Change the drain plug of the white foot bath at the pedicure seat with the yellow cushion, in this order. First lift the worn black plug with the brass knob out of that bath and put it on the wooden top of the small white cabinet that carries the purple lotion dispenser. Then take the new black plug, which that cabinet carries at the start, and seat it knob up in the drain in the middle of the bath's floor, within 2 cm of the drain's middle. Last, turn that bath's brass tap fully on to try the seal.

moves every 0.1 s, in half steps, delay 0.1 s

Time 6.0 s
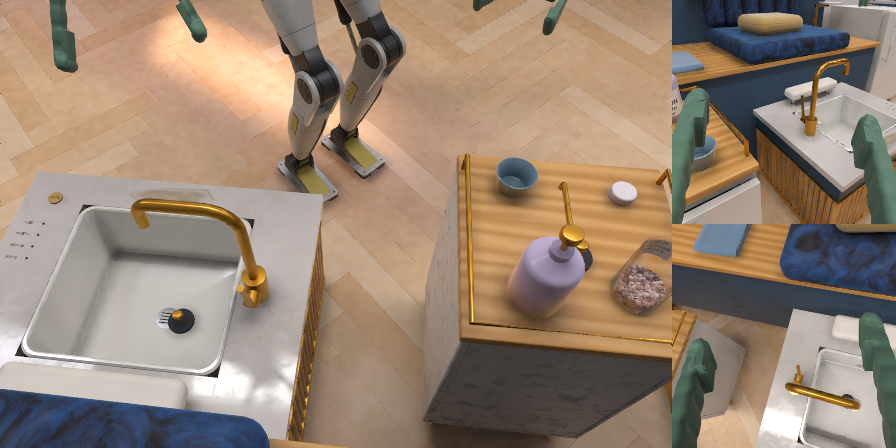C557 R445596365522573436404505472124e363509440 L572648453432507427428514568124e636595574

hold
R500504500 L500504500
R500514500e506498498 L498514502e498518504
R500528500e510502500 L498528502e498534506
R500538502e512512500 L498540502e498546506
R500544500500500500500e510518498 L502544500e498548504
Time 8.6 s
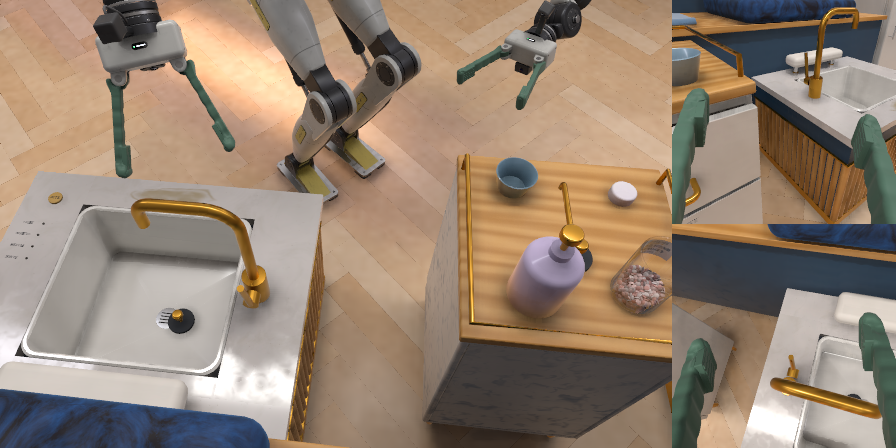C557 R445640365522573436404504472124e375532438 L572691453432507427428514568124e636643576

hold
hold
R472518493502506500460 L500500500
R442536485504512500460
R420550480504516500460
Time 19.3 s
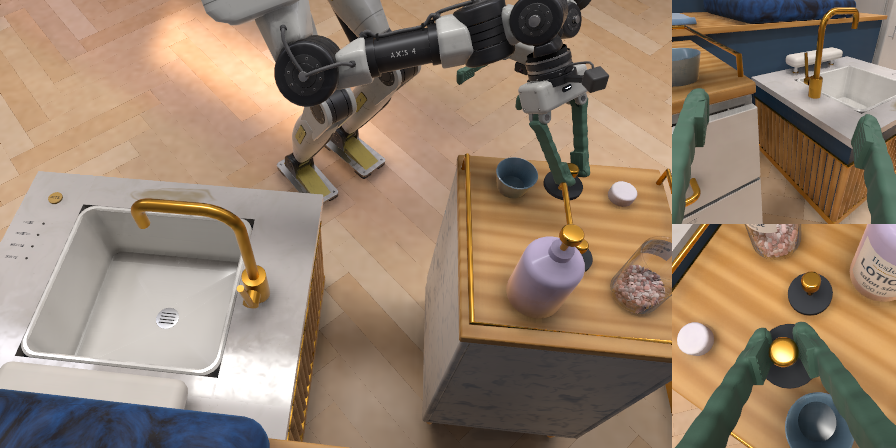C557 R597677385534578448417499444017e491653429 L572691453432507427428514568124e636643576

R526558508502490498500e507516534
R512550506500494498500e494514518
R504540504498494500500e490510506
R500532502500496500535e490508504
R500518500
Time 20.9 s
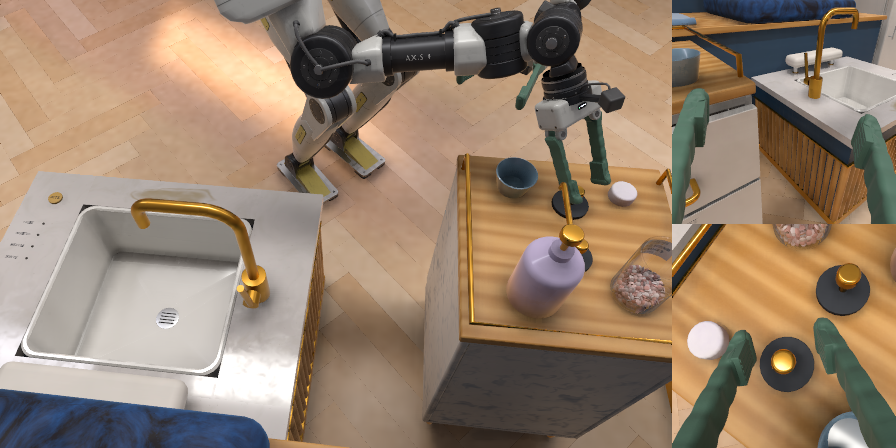C557 R601680383531579447414500449052e495650428 L572691453432507427428514568124e636643576

R485474460502534502500
R485482458502534502500
R485488456500532500500
R487492460498528500500
R487494464500524500500
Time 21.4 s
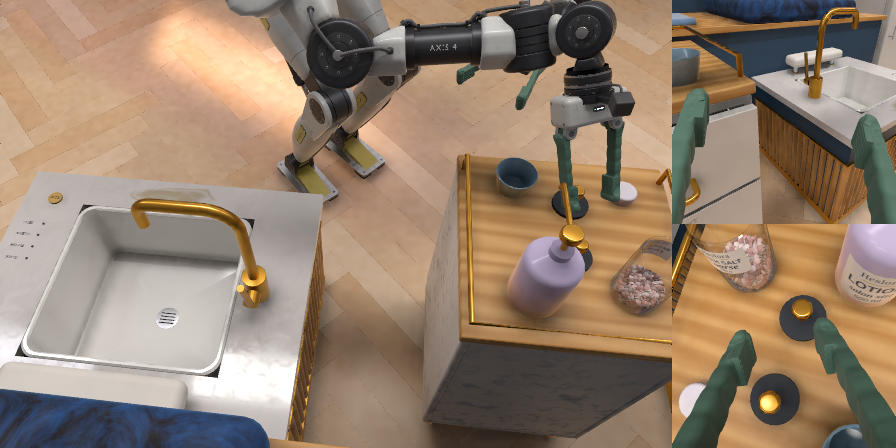C557 R596675371514579440403500477052e502640422 L572691453432507427428514568124e636643576

R491494472500520500500
R492496480500514500500
R496498490500508500500
hold
hold
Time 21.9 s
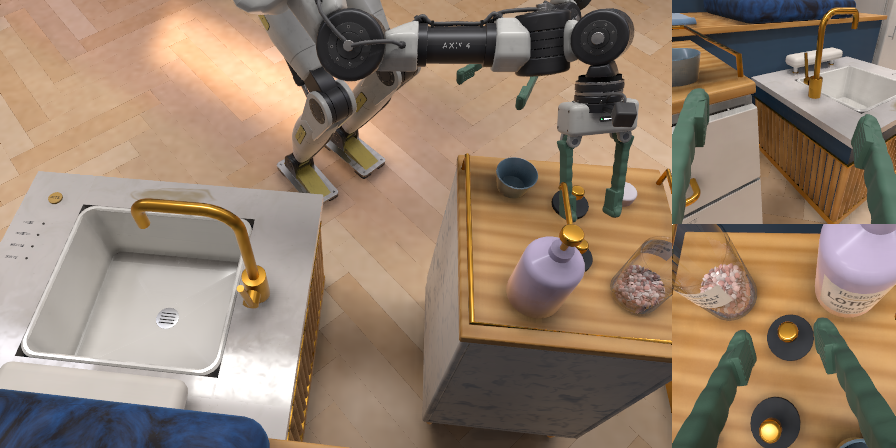C557 R595674367507579440401500488052e505637421 L572691453432507427428514568124e636643576

hold
R500518492
R500536484
R500546482
R502544482
R502544482
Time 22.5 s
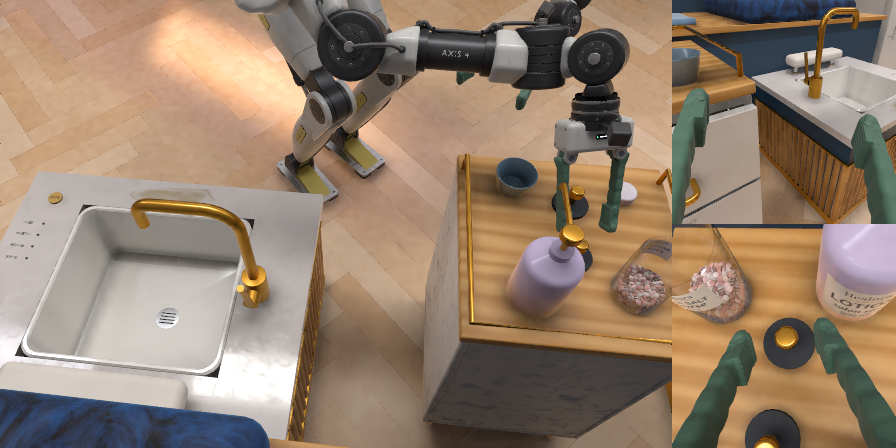C557 R595683363507579440401500489052e505638423 L572691453432507427428514568124e636643576

R502542482
R500536484e510504514
R500526488
hold
R500504498
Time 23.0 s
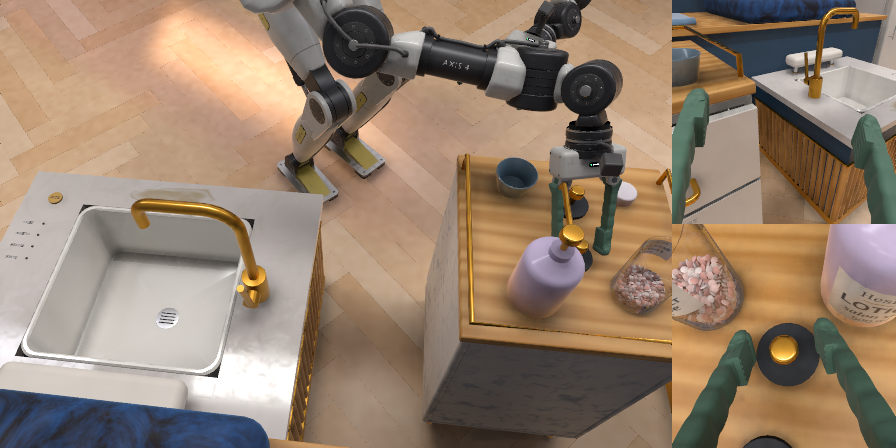C557 R595691359507579440401500488052e507639426 L572691453432507427428514568124e636643576

hold
R500500500500500500460
R500498500500500500460
R500500500500500500460
R500500500500500500460
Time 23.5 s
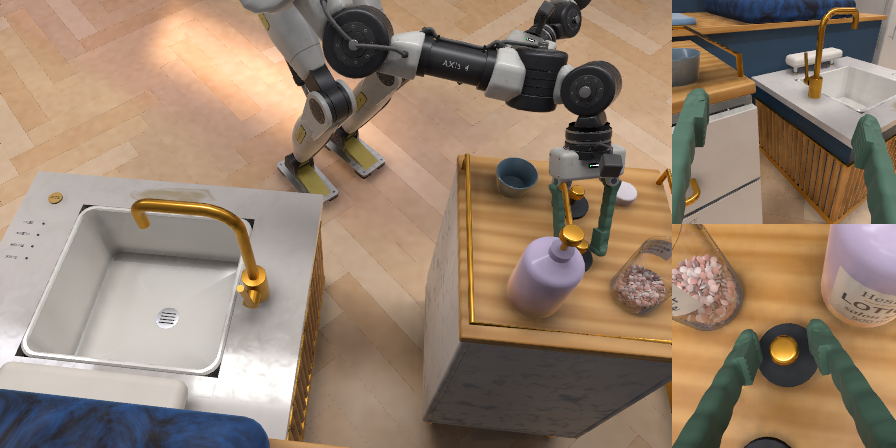C557 R595691359507579440401500488028e507639426 L572691453432507427428514568124e636643576

R500500500
hold
hold
hold
R500498500
R500482502
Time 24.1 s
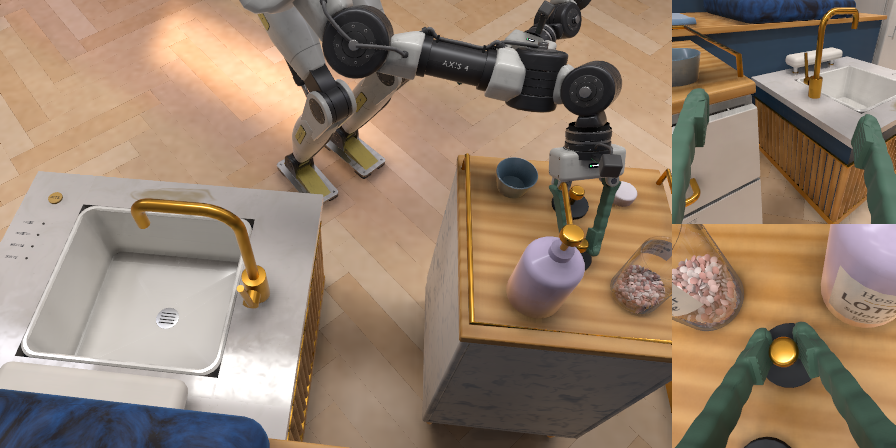C557 R595691359507579440401500488017e507639426 L572691453432507427428514568124e636643576

R500466506
R498458508
R500458508
R500466506
R500476506
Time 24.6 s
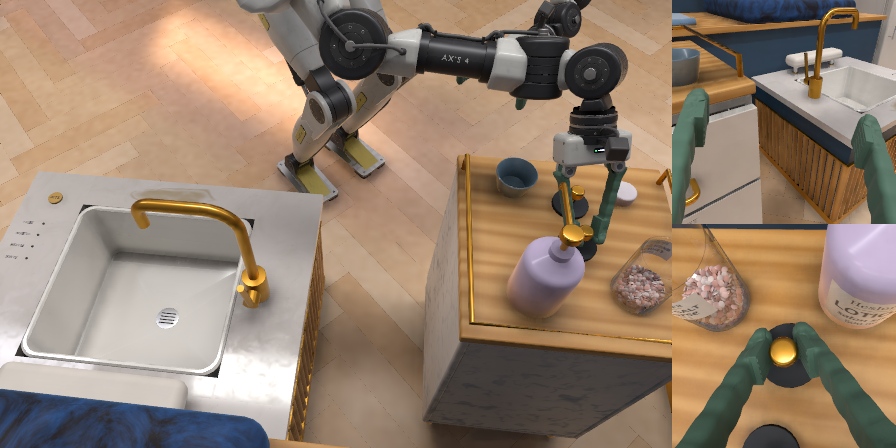C557 R595682361508579439401501488017e506638423 L572691453432507427428514568124e636643576

R498488504
hold
R500500500
hold
R498496502
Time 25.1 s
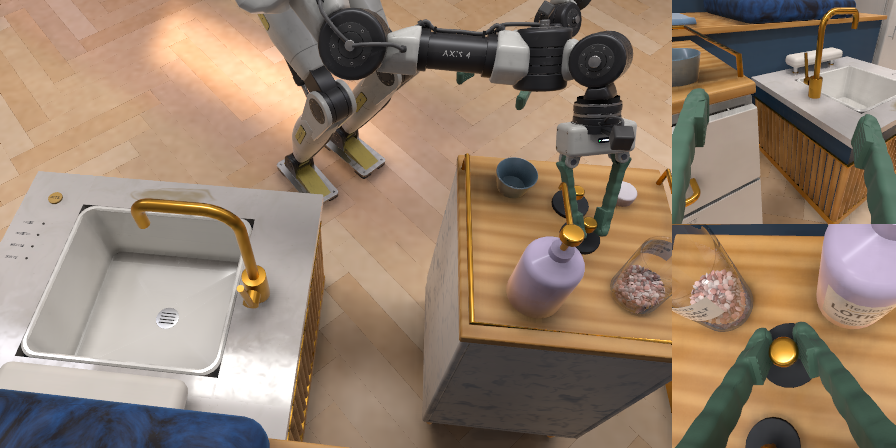C557 R595680362507579440401500488017e505637423 L572691453432507427428514568124e636643576

R484480518498504494500
R467464535498510488500
R449464551500512482500
R437470561502512478500
R425480567500512478500e419510452
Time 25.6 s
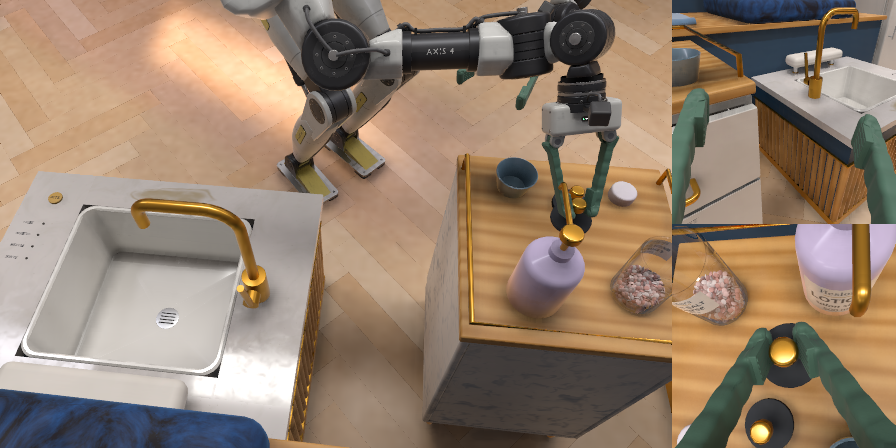C557 R587673370512578438401511494017e492642416 L572691453432507427428514568124e636643576

R417486566500512480500e419492444
R413492562500510482500e417480442
R409498558502510484500e419472442
R403506552502512486500
R399510546502512488500
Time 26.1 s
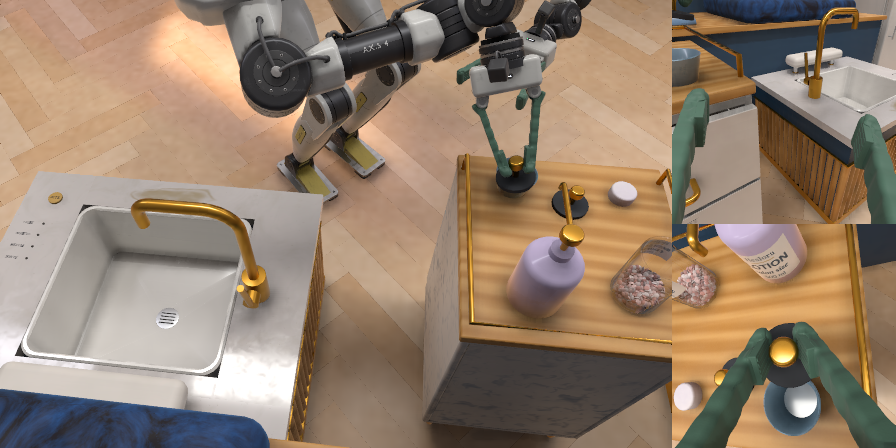C557 R564670387522574436405531503017e469636400 L572691453432507427428514568124e636643576

R397516538500510490500
R395522532500510494500e431456463
R395528526500512496500e437458469
R396532520500512500500e436466479
R396536514502510502500e434470485
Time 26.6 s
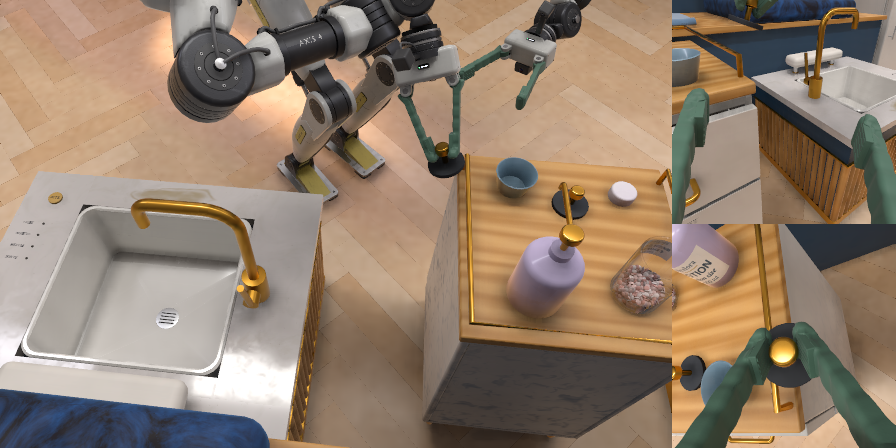C557 R536676397521571433408538511017e450625391 L572691453432507427428514568124e636643576

R396540508502510504500
R396544504500510504500
R398544502500510504500
R398546500502510506500e440478499
R398550498502510508500e446480501
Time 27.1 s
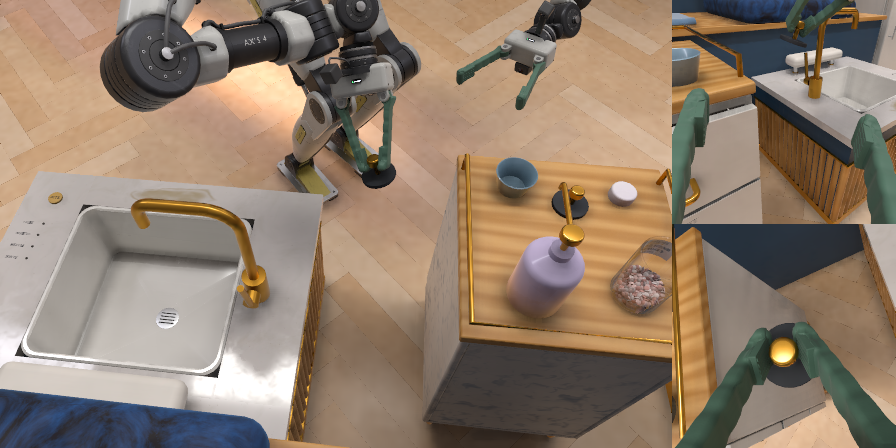C557 R509687398514572431409536519017e433617389 L572691453432507427428514568124e636643576

R400552496502510508500e448482505
R402554494502510510500e450484507
R404554490504510510500e448488511
R404556490504512508500e442496517
R402558488502512508500e442500521
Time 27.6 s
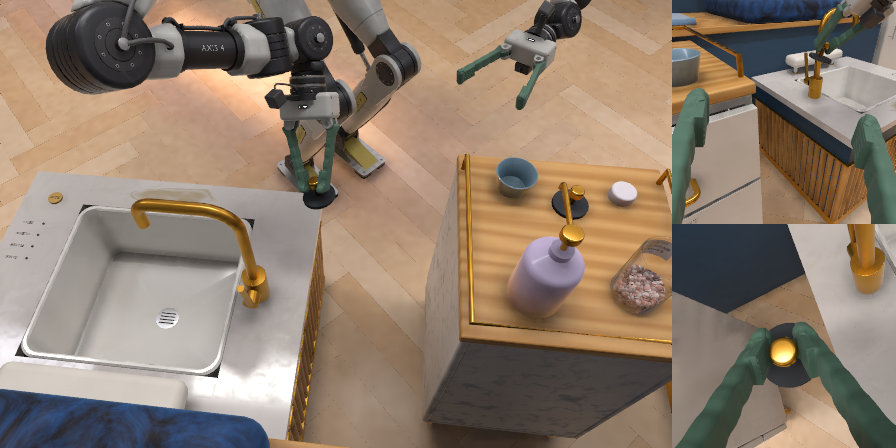C557 R482702397502573432408528528017e419613391 L572691453432507427428514568124e636643576

R404560488502510510500
R408560486504510510500e456500519
R410562486504512508500e462502517
R408564486504512508500
R410564484504512508500
